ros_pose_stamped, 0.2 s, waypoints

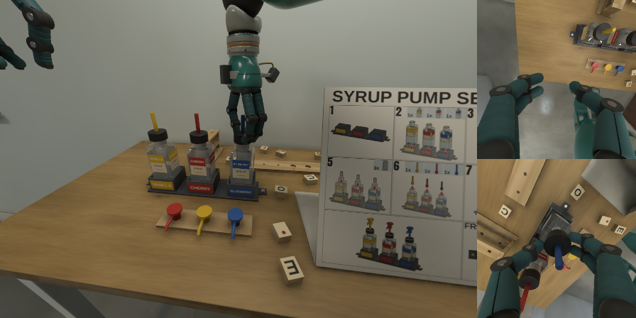R 544 43 166, -3 -1 -100, -81 -59 3, 37, tips 0 -27 145, 12 26 147, -12 27 146. L 441 367 308, 0 0 -100, 8 -100 0, 40, tips 0 29 145, 12 -28 147, -12 -28 146. Base. Head 7 29. Camera 198 11 287, 87 11 -48, 12 -99 0
right_pose: {position: {x: 0.5437, y: 0.0429, z: 0.1664}, orientation: {x: 0.892, y: -0.453, z: -0.009, w: 0.011}}
right_gripper: {position: 0.0369}
right_thumb: {thumb_x: 0.0000, thumb_y: -0.0274, thumb_z: 0.1453}
right_index: {index_x: 0.0115, index_y: 0.0262, index_z: 0.1469}
right_middle: {middle_x: -0.0115, middle_y: 0.0271, middle_z: 0.1464}
left_pose: {position: {x: 0.4405, y: 0.3674, z: 0.3081}, orientation: {x: 0.999, y: 0.039, z: 0.001, w: 0.001}}
left_gripper: {position: 0.0400}
left_thumb: {thumb_x: 0.0000, thumb_y: 0.0291, thumb_z: 0.1454}
left_index: {index_x: 0.0115, index_y: -0.0280, index_z: 0.1467}
left_middle: {middle_x: -0.0115, middle_y: -0.0281, middle_z: 0.1465}
base: {forward: 0.0000, left: 0.0000, turn_left: 0.000}
head: {pan: 0.121, tilt: 0.498}

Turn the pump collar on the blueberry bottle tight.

right_pose: {position: {x: 0.5437, y: 0.0430, z: 0.1665}, orientation: {x: 0.827, y: -0.563, z: -0.011, w: 0.008}}
right_gripper: {position: 0.0213}
right_thumb: {thumb_x: 0.0000, thumb_y: -0.0204, thumb_z: 0.1438}
right_index: {index_x: 0.0115, index_y: 0.0207, index_z: 0.1449}
right_middle: {middle_x: -0.0115, middle_y: 0.0221, middle_z: 0.1449}
left_pose: {position: {x: 0.4406, y: 0.3675, z: 0.3080}, orientation: {x: 0.999, y: 0.039, z: 0.001, w: 0.001}}
left_gripper: {position: 0.0404}
left_thumb: {thumb_x: 0.0000, thumb_y: 0.0292, thumb_z: 0.1453}
left_index: {index_x: 0.0115, index_y: -0.0283, index_z: 0.1468}
left_middle: {middle_x: -0.0115, middle_y: -0.0287, middle_z: 0.1464}
base: {forward: 0.0001, left: 0.0000, turn_left: 0.000}
